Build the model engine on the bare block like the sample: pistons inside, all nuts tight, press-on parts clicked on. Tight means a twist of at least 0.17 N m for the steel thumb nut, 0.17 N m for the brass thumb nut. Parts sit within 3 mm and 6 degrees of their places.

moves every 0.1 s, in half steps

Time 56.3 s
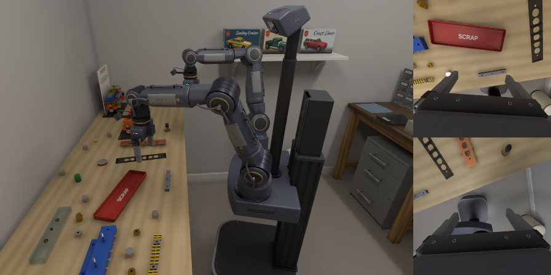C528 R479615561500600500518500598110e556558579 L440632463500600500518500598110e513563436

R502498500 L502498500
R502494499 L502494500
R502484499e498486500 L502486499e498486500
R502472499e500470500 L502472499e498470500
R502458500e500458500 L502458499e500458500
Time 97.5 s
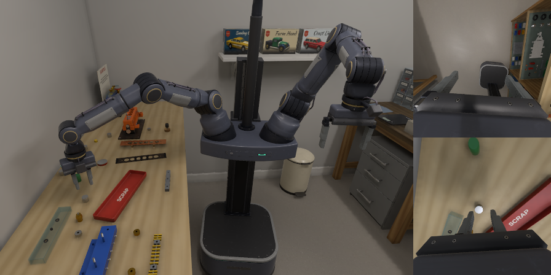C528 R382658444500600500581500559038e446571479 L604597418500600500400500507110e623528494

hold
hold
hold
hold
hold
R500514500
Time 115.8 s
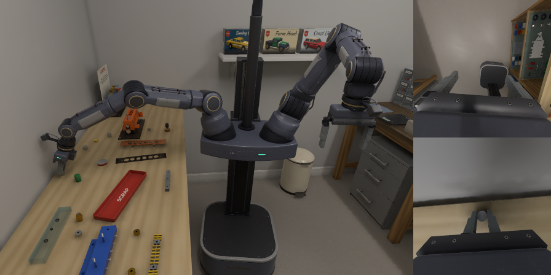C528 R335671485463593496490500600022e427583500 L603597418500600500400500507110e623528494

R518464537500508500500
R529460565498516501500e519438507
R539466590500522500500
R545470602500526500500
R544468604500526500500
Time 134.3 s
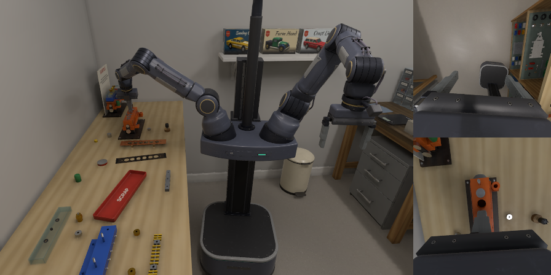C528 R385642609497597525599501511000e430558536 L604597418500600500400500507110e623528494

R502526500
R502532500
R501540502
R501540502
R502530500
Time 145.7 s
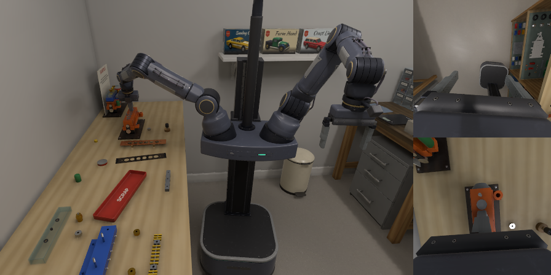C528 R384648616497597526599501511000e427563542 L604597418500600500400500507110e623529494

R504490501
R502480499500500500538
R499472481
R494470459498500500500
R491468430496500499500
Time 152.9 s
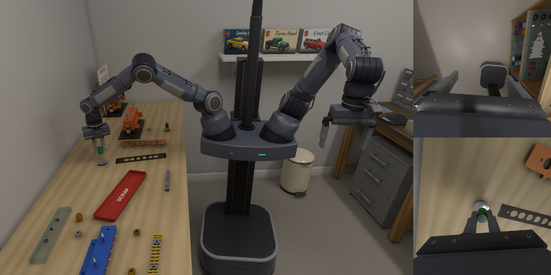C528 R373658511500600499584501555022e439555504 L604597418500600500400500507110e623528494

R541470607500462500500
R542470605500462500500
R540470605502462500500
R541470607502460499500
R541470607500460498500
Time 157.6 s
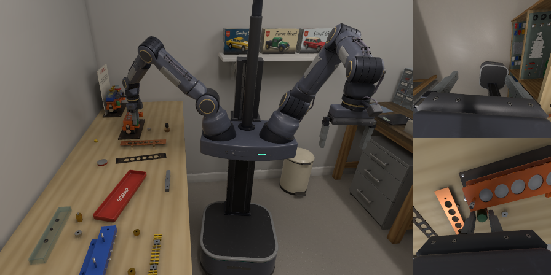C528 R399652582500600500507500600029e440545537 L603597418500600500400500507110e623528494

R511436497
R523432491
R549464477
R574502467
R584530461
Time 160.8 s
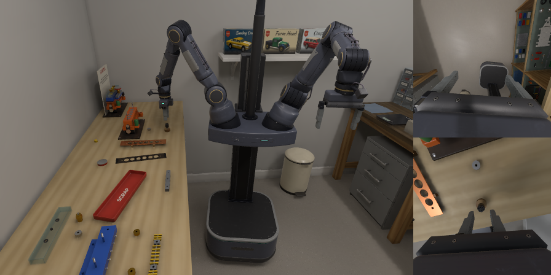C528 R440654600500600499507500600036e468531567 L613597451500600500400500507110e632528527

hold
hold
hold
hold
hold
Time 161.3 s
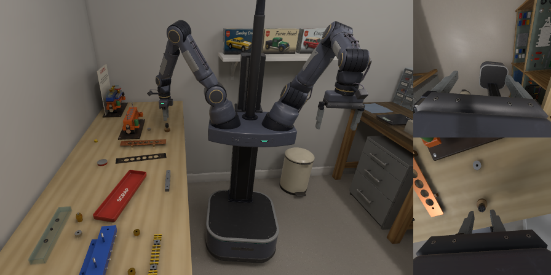C528 R439654600500600500507500600036e467531567 L613597451500600500400500507110e632528526

R502516500
R504534501
R504544501
R502542500
R501538502
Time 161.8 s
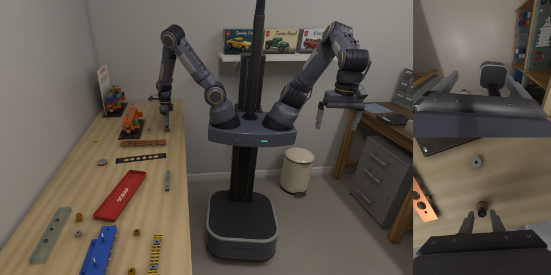C528 R440663599501600500507500600036e460535568 L613597451500600500400500507110e632528526

R501534502
R501520502
hold
hold
R502498500500500502491
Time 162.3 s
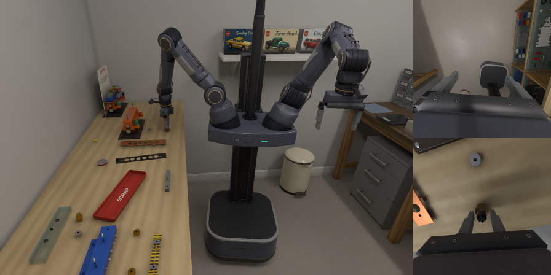C528 R440667599500600500507500600036e456539569 L613597451500600500400500507110e632528526

hold
R500498500500500500500
hold
hold
R501500502500500500492
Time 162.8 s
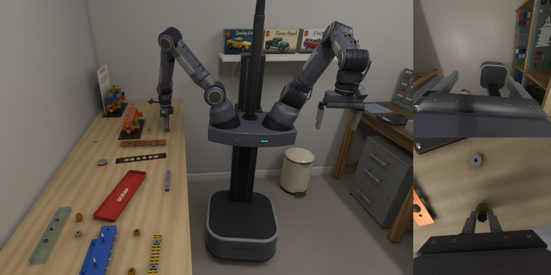C528 R440667599500600500507500600022e457538569 L613597451500600500400500507110e632528526

hold
R501500502500500500492
hold
R501500502500500500492
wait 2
R502476500
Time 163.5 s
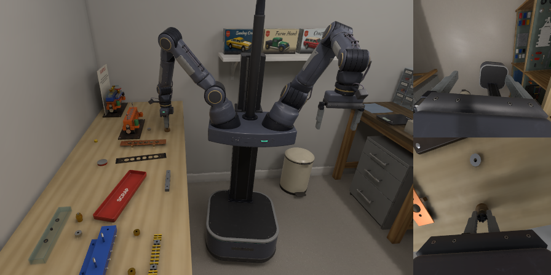C528 R440667599500600500507500600020e457538569 L613597451500600500400500507110e632528526

R497452503
R475438518
R450438535
R431446547
R421456552
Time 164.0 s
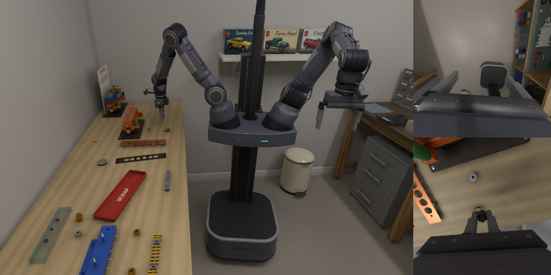C528 R431653605500600500507500600020e462534567 L613597451500600500400500507110e632528526

R416462555
R416462555
R416462555
R419462554
R419462554
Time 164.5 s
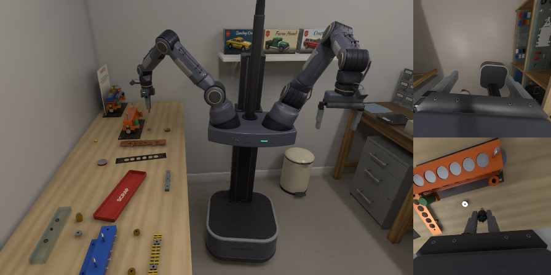C528 R411644617501600500507500600020e452542570 L613597451500600500400500507110e632528526

R421464551
R438472540
R455478530
R477488517
hold
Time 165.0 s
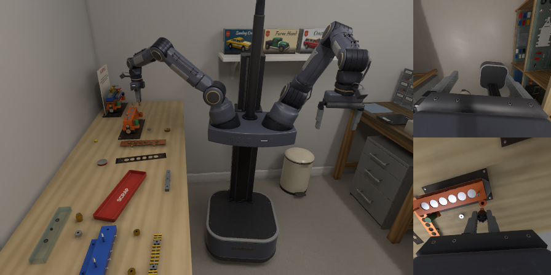C528 R394637628500600500507500600020e445551576 L613597451500600500400500507110e632528526

hold
R502498500
R502500500
R501516502
R503532503
R503542503
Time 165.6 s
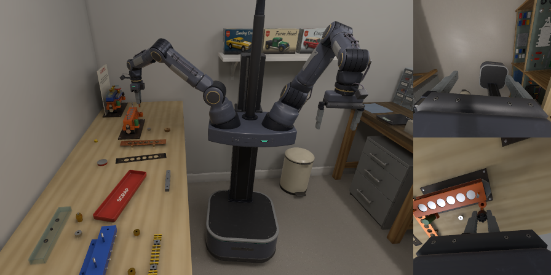C528 R394639628500600500507500600020e444552576 L613597451500600500400500507110e632528526

R503542503
R501536502
R502526500
R502520500
R502516500
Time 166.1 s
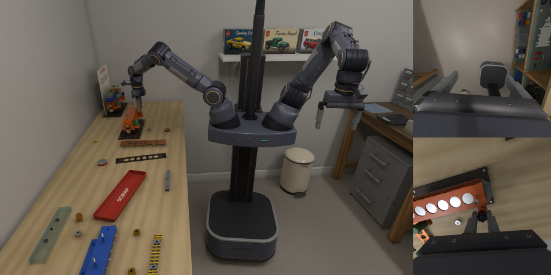C528 R394649628500600500507500600020e441556577 L613597451500600500400500507110e632528526

hold
hold
hold
R502512500
R502520500
R502526500
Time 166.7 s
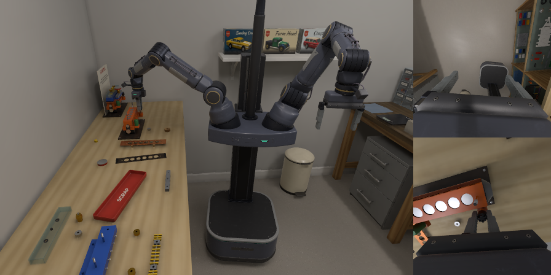C528 R394651628500600500507500600020e441557577 L613597451500600500400500507110e632528526

R502528500
hold
R502518500
hold
hold
R501506502
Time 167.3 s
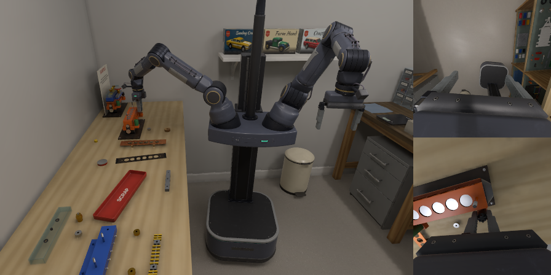C528 R394653628500600500507500600020e440558577 L613597451500600500400500507110e632528526

R501500502
R501498502
R502498500500500500510
R502498500500500500507
hold
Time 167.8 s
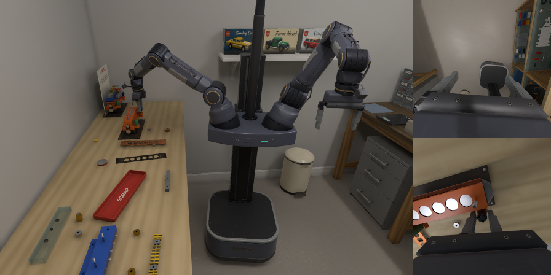C528 R394653628500600500507500600030e441558577 L613597451500600500400500507110e632528526

hold
R501494502
R501472502
R502448499500500500535
R505426487500498500500
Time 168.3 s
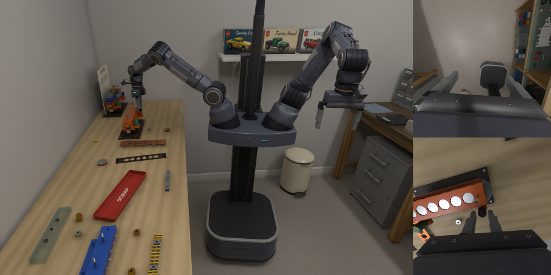C528 R394646628500600500507500600027e442555577 L613597451500600500400500507110e632528526

R509418471
R519444439500496500500
R527480410500494500500
R530498394500492500500
R531500392500492500500
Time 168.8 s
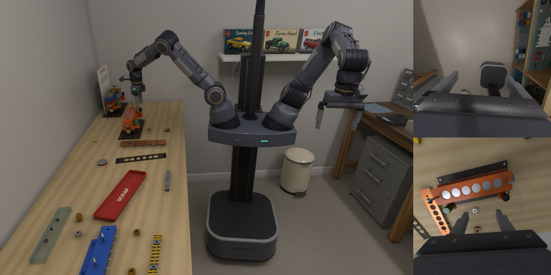C528 R400637607500600500502500600062e453542567 L613597451500600500400500507110e632528526

R532502395500492500500
R530502396500492500500
R530502396500492500500
R530506396498492500500
R529522398498492500500
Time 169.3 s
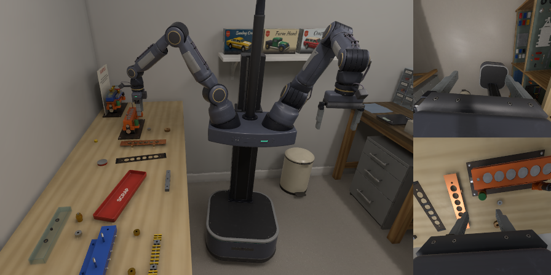C528 R407638579500600500494500600062e466532562 L613597451500600500400500507110e632528526

R528538406500492500500
R525554409500494500500
R521560423498496500500
R519554439498496500500
R515540458500496500500
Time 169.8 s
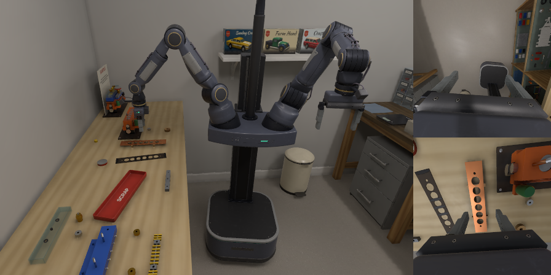C528 R413652559500600500489500599062e464534556 L613597451500600500400500507110e632528526

R507520479
hold
hold
hold
hold
R500520500
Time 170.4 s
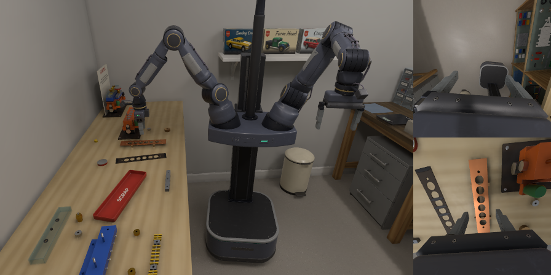C528 R413654557500600500489500599062e463535554 L613597451500600500400500507110e632528527

R500544500
R498564500
R498566500498502501500
R500558500
R501540502
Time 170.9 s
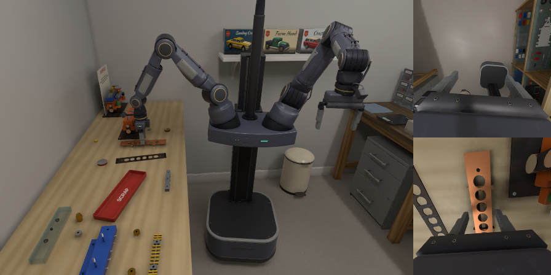C528 R413670556500600500490500599062e453543551 L613597451500600500400500507110e632528527

R500520502500500500500
hold
hold
R503496503500500500491
hold
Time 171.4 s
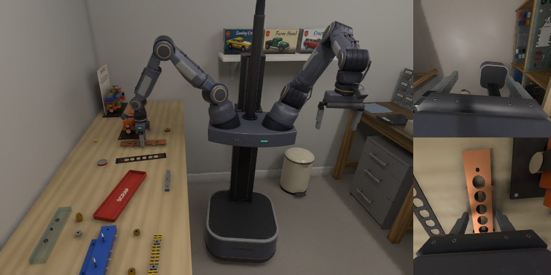C528 R413671556500600500490500599062e452545551 L613597451500600500400500507110e632528527

hold
hold
hold
hold
R502500500500500500491
hold
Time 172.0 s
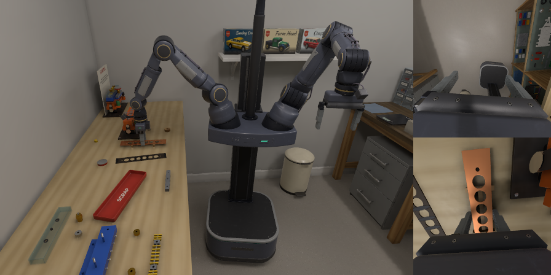C528 R413672556500600500490500599048e452545551 L613597451500600500400500507110e632528527

R500498502500500500491
R500498502
hold
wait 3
R504498501
hold
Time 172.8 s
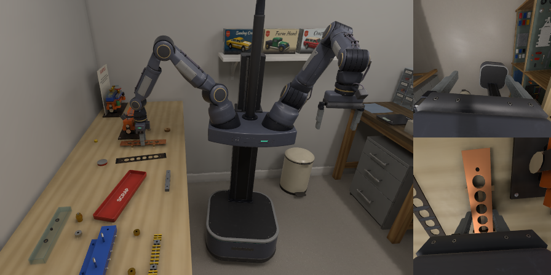C528 R413672556500600500490500599047e452545550 L613597451500600500400500507110e632528527

hold
hold
R501470504
R500440506
R499412514500510502500
R496396524500522500500
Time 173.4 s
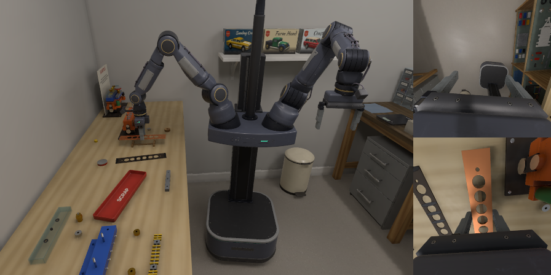C528 R413661557500600500492500600047e458538553 L613597451500600500400500507110e632528527

R494388532500528500500
R493392535500530500500
R489398543500534500500
R488410549500536498500
R490444547500536498500
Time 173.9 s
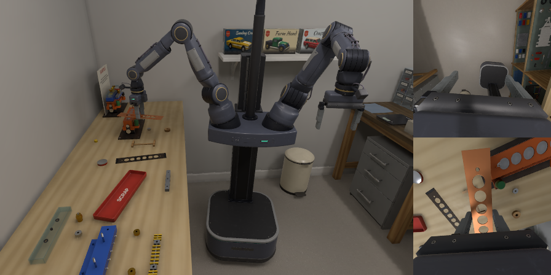C528 R410634567500600500521500598047e472528561 L613597451500600500400500507110e632528527

R492472541500538500500
R490492539500540500500
R490498539500538500500
R491502543500538500500
R491502545500540502500
